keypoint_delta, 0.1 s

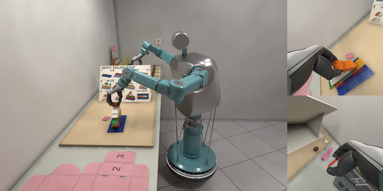R -85 419 1627, 0 100 -1, -100 0 -3, 40, tips 15 19 124, 21 74 125, 4 74 125. L -197 474 989, 0 100 0, 100 0 -2, 21, tips 12 -28 123, 21 -68 126, 4 -62 124. Base. Camera 617, -2 40 92, 100 5 0

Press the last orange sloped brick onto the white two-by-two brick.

R500500500504501500495501500t500500500i500500500m500500500 L500500500485500500515500500t507479493i499521492m501503498
